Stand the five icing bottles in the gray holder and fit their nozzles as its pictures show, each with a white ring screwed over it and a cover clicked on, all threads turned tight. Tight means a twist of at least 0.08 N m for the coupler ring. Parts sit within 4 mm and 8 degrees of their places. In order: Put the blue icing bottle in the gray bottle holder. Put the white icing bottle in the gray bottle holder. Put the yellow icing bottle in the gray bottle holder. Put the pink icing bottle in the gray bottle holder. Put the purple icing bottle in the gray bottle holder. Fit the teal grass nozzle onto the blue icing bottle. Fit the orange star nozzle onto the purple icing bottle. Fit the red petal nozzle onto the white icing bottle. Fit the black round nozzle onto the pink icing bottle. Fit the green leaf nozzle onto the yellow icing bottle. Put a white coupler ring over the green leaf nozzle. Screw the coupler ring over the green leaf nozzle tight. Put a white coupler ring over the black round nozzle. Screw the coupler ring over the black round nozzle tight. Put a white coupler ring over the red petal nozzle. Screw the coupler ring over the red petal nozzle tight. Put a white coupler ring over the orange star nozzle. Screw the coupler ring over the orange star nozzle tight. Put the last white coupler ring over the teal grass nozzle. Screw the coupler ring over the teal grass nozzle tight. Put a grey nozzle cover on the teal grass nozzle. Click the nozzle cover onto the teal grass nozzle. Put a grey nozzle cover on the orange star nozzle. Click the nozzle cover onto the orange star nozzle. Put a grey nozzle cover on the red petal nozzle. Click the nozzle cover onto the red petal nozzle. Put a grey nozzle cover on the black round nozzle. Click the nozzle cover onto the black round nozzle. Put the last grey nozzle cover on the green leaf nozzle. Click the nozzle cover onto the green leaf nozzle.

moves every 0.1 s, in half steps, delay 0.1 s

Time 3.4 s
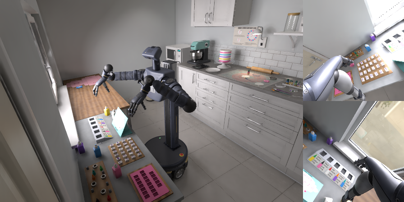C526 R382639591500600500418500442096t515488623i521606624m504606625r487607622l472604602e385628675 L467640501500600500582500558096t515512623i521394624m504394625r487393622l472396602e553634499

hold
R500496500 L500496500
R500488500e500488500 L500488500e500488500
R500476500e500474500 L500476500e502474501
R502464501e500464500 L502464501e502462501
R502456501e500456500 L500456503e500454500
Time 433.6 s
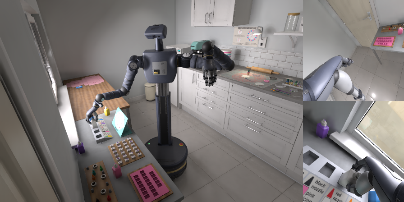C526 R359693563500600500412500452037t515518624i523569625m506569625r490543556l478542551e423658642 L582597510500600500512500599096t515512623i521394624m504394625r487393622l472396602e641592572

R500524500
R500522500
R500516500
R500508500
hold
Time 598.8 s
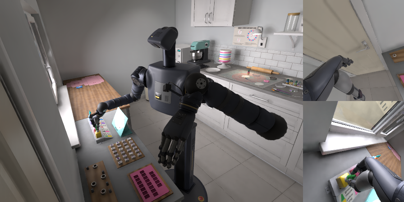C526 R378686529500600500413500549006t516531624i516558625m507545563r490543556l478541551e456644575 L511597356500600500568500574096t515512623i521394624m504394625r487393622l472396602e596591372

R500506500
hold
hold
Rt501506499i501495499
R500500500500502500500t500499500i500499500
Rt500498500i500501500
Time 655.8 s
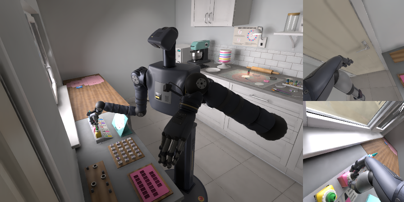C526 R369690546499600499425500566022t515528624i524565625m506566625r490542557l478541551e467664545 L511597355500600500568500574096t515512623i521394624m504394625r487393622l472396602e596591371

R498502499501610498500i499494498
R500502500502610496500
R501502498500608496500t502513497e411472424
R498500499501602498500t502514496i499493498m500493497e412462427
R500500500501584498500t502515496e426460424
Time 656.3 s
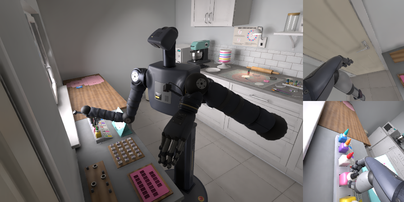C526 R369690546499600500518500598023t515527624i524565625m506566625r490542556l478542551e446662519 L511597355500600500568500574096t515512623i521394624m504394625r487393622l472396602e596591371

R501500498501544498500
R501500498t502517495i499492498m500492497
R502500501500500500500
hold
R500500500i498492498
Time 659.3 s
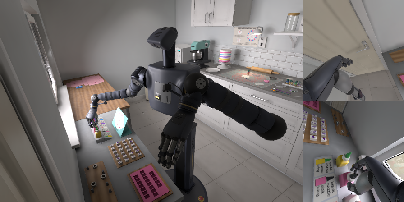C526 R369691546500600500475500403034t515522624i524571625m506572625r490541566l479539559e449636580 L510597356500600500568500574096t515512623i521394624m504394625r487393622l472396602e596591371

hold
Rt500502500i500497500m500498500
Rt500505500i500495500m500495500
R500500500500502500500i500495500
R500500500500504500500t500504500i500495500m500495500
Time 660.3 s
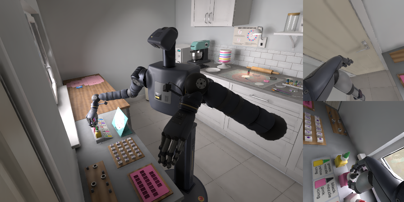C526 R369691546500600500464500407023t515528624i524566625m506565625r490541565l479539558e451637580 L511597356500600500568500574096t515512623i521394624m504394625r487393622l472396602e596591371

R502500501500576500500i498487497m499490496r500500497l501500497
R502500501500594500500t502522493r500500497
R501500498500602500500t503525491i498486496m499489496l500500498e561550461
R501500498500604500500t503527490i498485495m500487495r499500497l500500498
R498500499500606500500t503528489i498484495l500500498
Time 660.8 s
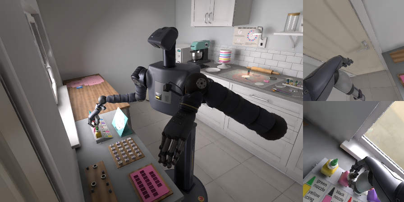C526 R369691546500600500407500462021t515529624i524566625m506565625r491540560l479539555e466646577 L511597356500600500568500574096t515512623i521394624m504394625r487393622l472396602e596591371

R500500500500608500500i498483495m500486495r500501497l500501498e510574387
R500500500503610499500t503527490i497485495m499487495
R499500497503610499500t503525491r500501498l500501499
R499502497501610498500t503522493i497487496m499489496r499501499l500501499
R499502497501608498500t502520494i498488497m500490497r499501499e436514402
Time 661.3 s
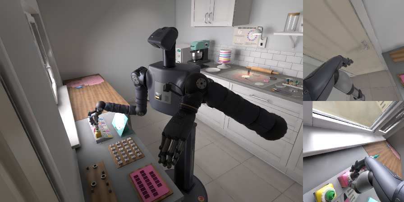C526 R369691546499600499420500560021t515529624i524565625m505564625r490541557l479540552e468663547 L511597355500600500568500574096t515512623i521394624m504394625r487393622l472396602e596591371

R500500500501608498500t502519495i499489497m501492497l500501499
R499500502501610498500t502518495i499490497r500501499e416488413
R499500497501596498500t502517495i499491497m500493497r500501499
R499500497502574496500t504516496i498493498m499493497
R500500500499546497500t507514496i498494498m499493497
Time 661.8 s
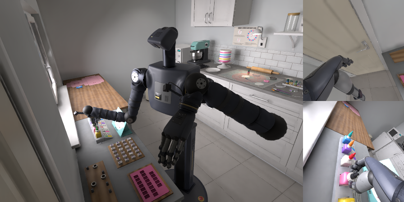C526 R369691546499600500497500600022t511528624i524564625m507565625r490542556l478541551e449663522 L511597355500600500568500574096t515512623i521394624m504394625r487393622l472396602e596591371

hold
R502500501501504498500t509514496
Rt509517495i498493498m500492497
Rt510522493i498490497m500490496
R500498500500520500500t510524493i498489497m500489496e483490475
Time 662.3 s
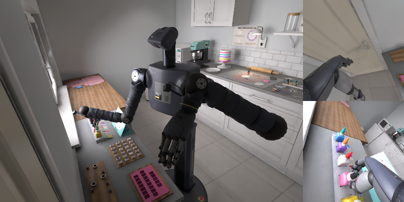C526 R369691546500600500517500598022t511528624i524564625m506565625r490543556l478542551e443661518 L511597356500600500568500574096t515512623i521394624m504394625r487393622l472396602e596591371

R499498502499552502500t510524492e455472448
R500500500500552500500
R501500498501526498500t509522493
Rt510520494i498491497e494496489
Rt511519495i498492498m499489496
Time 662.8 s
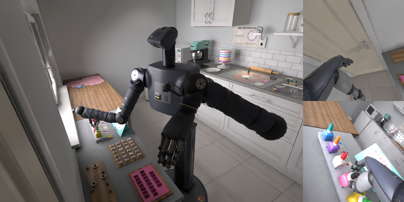C526 R369691546500600500545499589021t511529624i525563625m507566626r490543556l478542551e436656510 L510597356500600500568500574096t515512623i521394624m504394625r487393622l472396602e596591371

Rt512518495i498493498m499490496
Rt511516496i498494498m499491497
Rt505507499i499497499m499496499
R502500501500502500500t499500500i500500499m501500500
Rt499499500i500501500m500502500
R502498501t500498500i500503500m500503500
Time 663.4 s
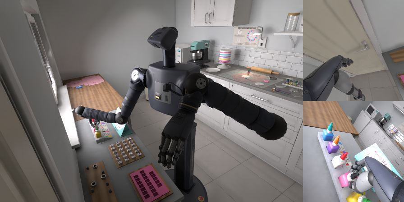C526 R369691546500600500545500589023t511527624i525564625m507566626r490543556l478542551e436656509 L511597356500600500568500574096t515512623i521394624m504394625r487393622l472396602e596591371

R500498500500496500500t501497499i500504500m500504499
R500498500500490500500t502492500i500510500m500508500r500499502l500499502
R500498500500462500500t503490500i499512500m500509500r500499504l500499503
R500500500500422500500i499509500r500497505l501497504
R502490501499422502500t502496500r500499506l501499505
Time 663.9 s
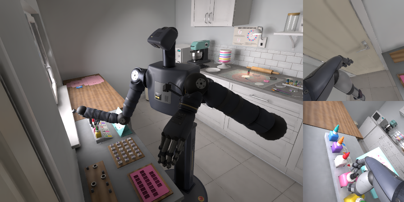C526 R369690546500600500525500597043t513518624i525576625m507576626r490541559l478540553e439658511 L511597355500600500568500574096t515512623i521394624m504394625r487393622l472396602e596591371

R502476501499452502500r500500504
R500458500500470500500r500500504l500500503
R498442499500470500500r500500502e503502528
R500438489500466500500r500500502l500500502
R507448479500464500500
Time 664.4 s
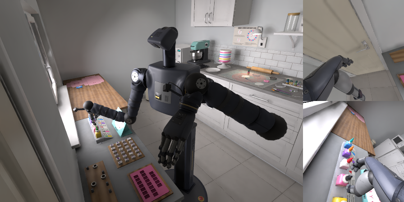C526 R369680545500600500480500598047t515515624i524578625m507578626r490540565l478539558e449663518 L511597355500600500568500574096t515512623i521394624m504394625r487393622l472396602e596591371

R513464455500464500500r500500501
R518482429500464500500
R520496413498464499500
R523502407498464499500
R523506407500464500500e535508489
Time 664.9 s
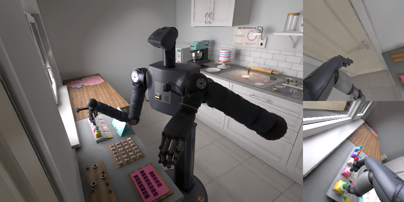C526 R373673528500600500448500585047t515515624i524578625m507578626r490540566l478539559e455665518 L511597355500600500568500574096t515512623i521394624m504394625r487393622l472396602e596591371

R523510407500464500500e532506492
R525512408500464500500
R525514408498464499500
R523516407498464499500
R522520409500464500500
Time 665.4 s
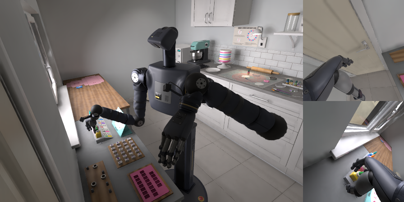C526 R379676505500600500424500565047t515515624i524578625m507578626r490540566l478539559e464667514 L511597356500600500568500574096t515512623i521394624m504394625r487393622l472396602e596591371

R522520409500464500500e508502512
R523520407498464499500e483502539
R521520411498464499500e463498549
R521522411498464499500e453492547
R522520409498464499500e445488537
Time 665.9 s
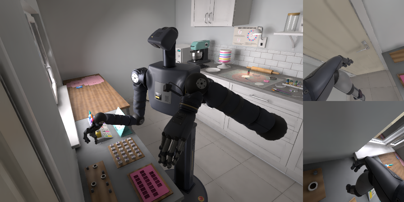C526 R386682476500600501405500531047t515515624i524578625m507578626r490540566l478539559e463667520 L511597356500600500568500574096t515512623i521394624m504394625r487393622l472396602e596591371

R522520409498464499500e452488514
R521520411498464499500e472494490
R520520408498464499500e485496474
R523520407498464499500e484494471
R523518407497464501500e466488479
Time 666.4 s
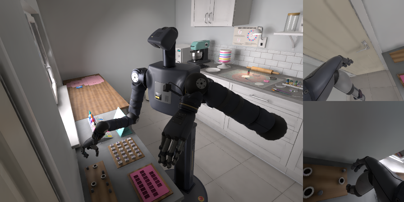C526 R392687453500600501400500500047t515515624i524578625m507578626r490540566l478539559e453665521 L511597356500600500568500574096t515512623i521394624m504394625r487393622l472396602e596591371

R519518410499464502500e465488474
R519520410500464500500e478490464
R520522415498464499500
R519524426498464499500
R512524446498470499500
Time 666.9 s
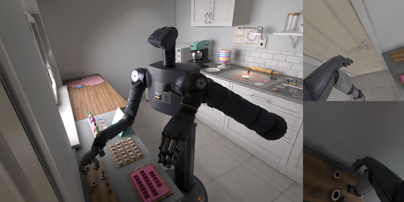C526 R399694426500600501407500463047t515515624i524578625m507578626r490540566l478539559e447662512 L511597355500600500568500574096t515512623i521394624m504394625r487393622l472396602e596591371

R506524470498476499500
R501518487497486501500
hold
R499502502500500500500
hold
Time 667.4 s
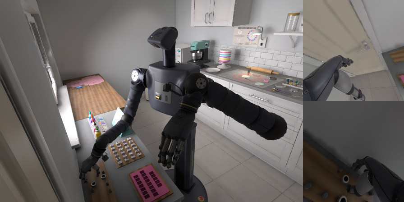C526 R400698420500600500414500449047t515515624i524578625m507578626r490540566l478539559e445661509 L511597356500600500568500574096t515512623i521394624m504394625r487393622l472396602e596591371

Rt500501500m500499499
R500512500t500505500i499495500m500494499
R500532500m500495500
R502544501t500505500m500496500
R502542501t500504500i500496500m500496500e497500507
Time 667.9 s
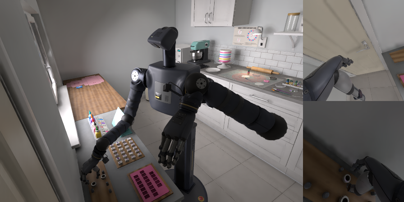C526 R400703420500600500414500449039t515519624i523573625m507573625r490540566l478539559e446661509 L511597356500600500568500574096t515512623i521394624m504394625r487393622l472396602e596591371

R502534501t500503500i500496500m500495500e491498507
R499524502t500503500i500496500
R500514500t500504500i500496500m500496500
Ri500496500m500495500
Rt500504500i500496500
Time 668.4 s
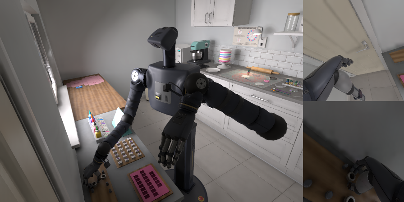C526 R401710420500600500414500449028t515524624i523568625m507567625r490540566l478539559e445661510 L511597356500600500568500574096t515512623i521394624m504394625r487393622l472396602e596591371

Rt500504500i500496500m500495500
Rt500499500i500496500m500501500
Rt500504499i500499500m499498499
R500488500500498500500t501511498i500497499m499496498r500500498l501500498
R500472500500494500500t501515497i499496499m499494498r500500497
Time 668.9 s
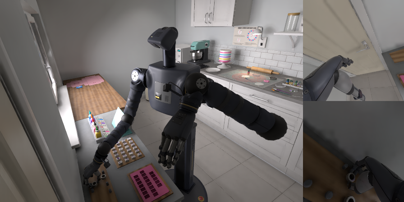C526 R401710420500600500414500449025t515525624i524565626m506565625r490540566l478539559e446661510 L511597356500600500568500574096t515512623i521394624m504394625r487393622l472396602e596591371

R500450500500492500500t501510498i499496499m500496499l501501497
R499428502500490500500t501510497i499494498m500494498r500500497
R498410506500488500500t501510498i499493498r500500497l501500498
R498400510500488500500t501511497l500500498
R493402525500488500500t501513497i499493498m500494498r500500497l500500498e462482518
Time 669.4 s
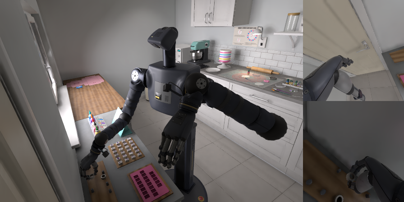C526 R401691421500600500419500441023t515527624i523565625m506564625r490540561l479540556e441660512 L511597356500600500568500574096t515512623i521394624m504394625r487393622l472396602e596591371

R486414546501488498500t501515496m500493498l500500498
R478436571501488498500r500501497l500501498
R474458589500486500500l500501498
R473472597500486500500i499492498r500501498l500501498
R472476599501488498500
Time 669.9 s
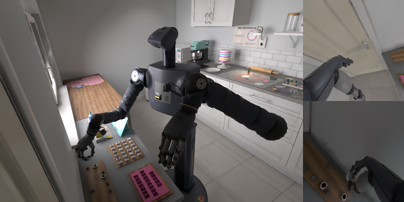C526 R396673436500600500426499433022t515527624i523565625m506563625r490541558l478541553e432655525 L511597355500600500568500574096t515512623i521394624m504394625r487393622l472396602e596591371

R471482601501488498500
R471486601500488500500r499501499l500501499
R471490601500488500500
R471494601501488498500
R469496600501488498500
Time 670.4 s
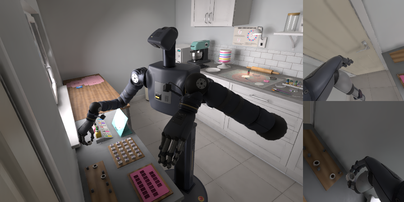C526 R388668466500600499435500424022t515527624i524565625m506563625r490542556l478542551e431646554 L511597356500600500568500574096t515512623i521394624m504394625r487393622l472396602e596591371

R469496600500488500500
R471496601502488501500e533462573
R471496603502488501500
R471496603500488500500
R471496601500488500500
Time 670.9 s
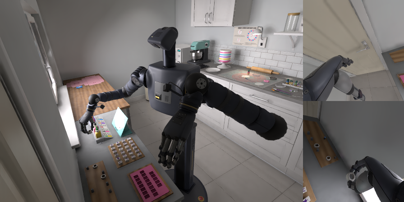C526 R379667495500600500445500417022t515527624i524565625m506563625r490542556l478542551e438634576 L511597356500600500568500574096t515512623i521394624m504394625r487393622l472396602e596591371

R471496601502488501500
R471496601502488501500
R471498601501488498500
R471502601501488498500
R471508601502488501500
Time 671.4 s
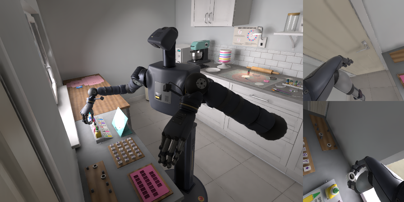C526 R371666523500600499455500411022t515527624i524565625m506563625r490542556l478542551e447630584 L511597356500600500568500574096t515512623i521394624m504394625r487393622l472396602e596591371

R471514601502488501500
R471516601502488501500
R470518598502488501500
R473520593500488500500
R474522585500488500500
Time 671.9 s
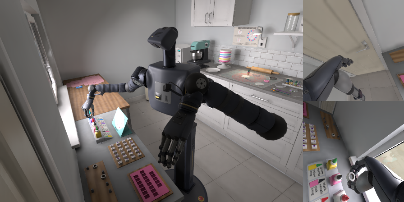C526 R363671551500600499465499406022t515527624i524565625m506563625r490542556l478542551e447628586 L511597356500600500568500574096t515512623i521394624m504394625r487393622l472396602e596591371

R480526566502488501500
R490528539502492501500
R496520518503496499500
hold
R500500500
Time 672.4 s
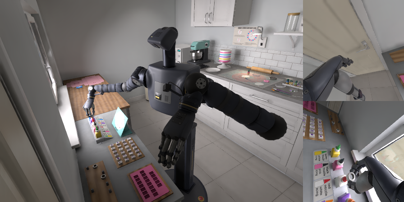C526 R360676563500600500473500404022t515527624i524565625m506563625r490542556l478542551e441625584 L511597356500600500568500574096t515512623i521394624m504394625r487393622l472396602e596591371

hold
hold
Re501488507
Re500474515
Re498466519
Re497466516
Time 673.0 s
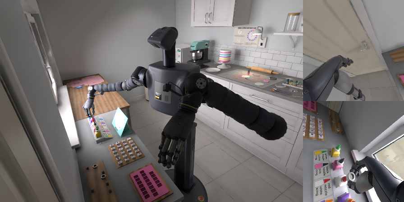C526 R360676563500600500472500404022t515527624i524565625m506563625r490542556l478542551e441623586 L511597356500600500568500574096t515512623i521394624m504394625r487393622l472396602e596591371

hold
hold
R500502500
R498510499
R497518497
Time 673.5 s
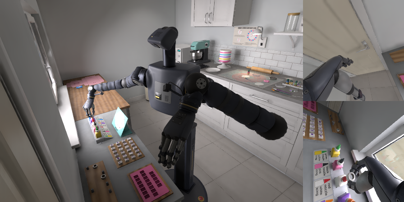C526 R360677563500600500472500404022t515527624i524565625m506563625r490542556l478542551e440618588 L511597356500600500568500574096t515512623i521394624m504394625r487393622l472396602e596591372

R497526497
R498530499t500514497r500501500
R500530500
R502526501e494504498
R502520501
